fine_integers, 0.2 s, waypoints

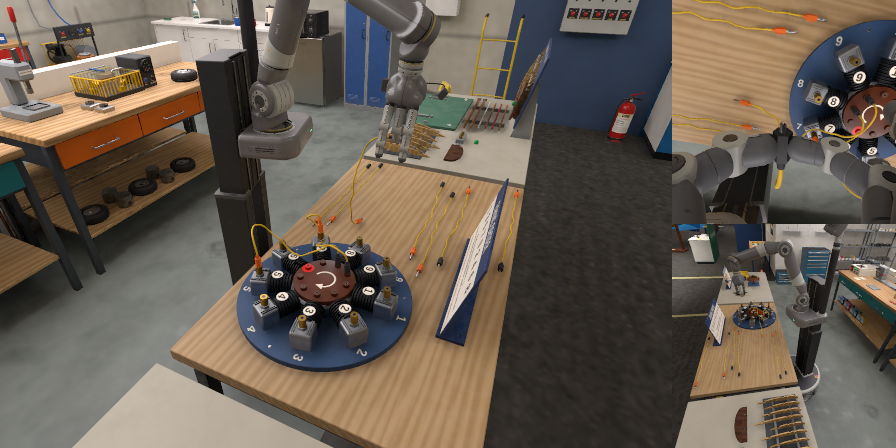R 500 -248 1235, -8 3 -100, -13 -99 -2, 7, tips 0 -17 158, 30 95 176, 0 13 160, -30 95 176. Base. Camera 525 -1292 1644, -16 82 -56, 98 18 0
50013,-24819,123456,-31052,2083,1269,715,0,-1739,15769,3034,9479,17629,0,1306,16012,-3034,9480,17606,0,0,0

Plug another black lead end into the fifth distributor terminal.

50655,-30167,119243,-31138,2088,880,0,0,-1149,15455,3034,9473,17629,0,329,15501,-3034,9442,17623,-5,-1,-4
